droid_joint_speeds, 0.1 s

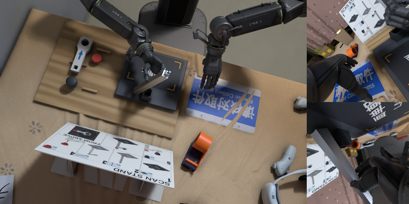R joints 74 55 -93 115 -40 -38 -5, 609 -137 160, 92 -10 39, 24 91 -34, 16, tips 13 24 105, 19 52 105, 4 53 105, -10 42 100, -24 47 92. L joints 114 29 -112 108 69 -68 85, 542 63 118, 0 0 -100, -100 0 0, 81, tips 13 10 103, 18 -89 104, 3 -90 105, -11 -90 102, -24 -88 86. Torso joints 546. Base. Camera 1013 -186 1164, -31 6 -95, -8 99 9

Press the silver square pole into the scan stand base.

[-0.04, -0.01, 0.00, -0.01, -0.05, -0.01, 0.02, 0.99, 0.000, 0.000, 0.000, 0.000, 0.000, 0.000, 0.000, 0.000, 0.000, 0.000, 0.000, 0.000, 0.000, 0.000, 0.000, 0.00, -0.01, 0.00, -0.01, 0.00, 0.00, 0.00, 0.00, 0.000, 0.000, 0.000, 0.000, 0.000, 0.000, 0.000, 0.000, 0.000, 0.000, 0.000, 0.000, 0.000, 0.000, 0.000, 0.000, 0.000, 0.000, 0.00]
